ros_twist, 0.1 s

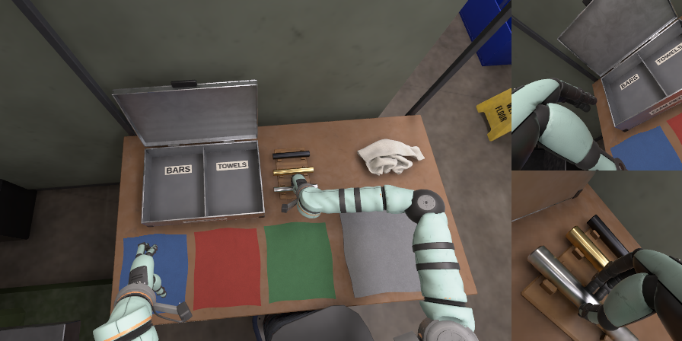R 578 -125 877, 0 0 -100, 97 -26 0, 14, tips 13 30 104, 18 56 105, 4 56 105. L 428 307 1226, 0 0 -100, -100 0 0, 81, tips 13 10 103, 18 -89 104, 3 -90 105. Base. Camera 341 117 1891, 32 -12 -94, -34 -94 0

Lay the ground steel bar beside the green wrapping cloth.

right_twist: {linear: {x: 0.007, y: 0.001, z: -0.002}, angular: {x: 0.00, y: 0.00, z: 0.00}}
right_gripper: {position: 0.000}
right_thumb: {thumb_x: -0.025, thumb_y: -0.151, thumb_z: 0.079}
right_index: {index_x: 0.003, index_y: 0.105, index_z: 0.040}
right_middle: {middle_x: -0.006, middle_y: 0.058, middle_z: 0.021}
left_twist: {linear: {x: 0.000, y: 0.000, z: 0.000}, angular: {x: 0.00, y: 0.00, z: 0.00}}
left_gripper: {position: 0.081}
left_thumb: {thumb_x: 0.000, thumb_y: 0.000, thumb_z: 0.000}
left_index: {index_x: 0.000, index_y: 0.000, index_z: 0.000}
left_middle: {middle_x: 0.000, middle_y: 0.000, middle_z: 0.000}
cmd_vel: {linear: {x: 0.000, y: 0.000}, angular: {z: 0.00}}
